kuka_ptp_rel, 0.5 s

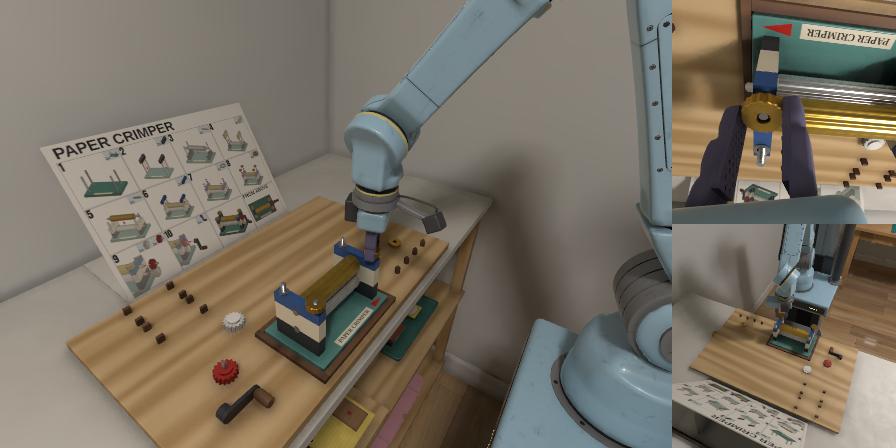R joints -11 17 -3 126 -10 42 -23, 435 61 936, 0 0 -100, -34 94 0, 27. Torso joints 477. Camera 207 479 1277, 50 -69 -52, -81 -59 2

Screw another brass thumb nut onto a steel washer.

PTP_REL {A1 -11.77, A2 2.17, A3 -15.05, A4 -2.12, A5 7.69, A6 1.42, A7 52.76}
GRIP(0.0)
